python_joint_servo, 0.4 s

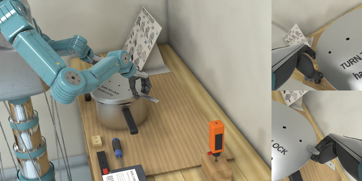R joints 31 45 -49 102 35 -56 25, 471 -217 171, -1 -2 -100, 93 37 -1, 15, tips 15 32 125, 18 62 126, 4 62 125. L joints 21 -1 -59 98 -22 -108 79, 370 17 164, -2 3 -100, -87 -49 0, 61, tips 5 -11 123, 15 -89 125, 3 -84 125. Torso joints 478. Base. Camera 15 -1675 994, 26 85 -46, 94 -32 -7
right.servo_j([0.543, 0.781, -0.855, 1.786, 0.619, -0.982, 0.437])
right.gripper.move(0.015)
right.move_thumb(0.015, 0.032, 0.125)
right.move_index(0.018, 0.062, 0.126)
right.move_middle(0.004, 0.062, 0.125)
left.servo_j([0.365, -0.015, -1.027, 1.712, -0.387, -1.880, 1.382])
left.gripper.move(0.061)
left.move_thumb(0.005, -0.011, 0.123)
left.move_index(0.015, -0.089, 0.125)
left.move_middle(0.003, -0.084, 0.125)
torso.move(0.478)
base.move(0.000, 0.000, 0.000)

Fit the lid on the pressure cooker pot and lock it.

right.servo_j([0.521, 0.754, -0.875, 1.757, 0.620, -0.930, 0.422])
right.gripper.move(0.011)
right.move_thumb(0.016, 0.034, 0.124)
right.move_index(0.021, 0.059, 0.125)
right.move_middle(0.004, 0.060, 0.125)
left.servo_j([0.403, -0.011, -1.078, 1.664, -0.329, -1.843, 1.440])
left.gripper.move(0.045)
left.move_thumb(0.015, -0.014, 0.124)
left.move_index(0.021, -0.081, 0.125)
left.move_middle(0.004, -0.084, 0.125)
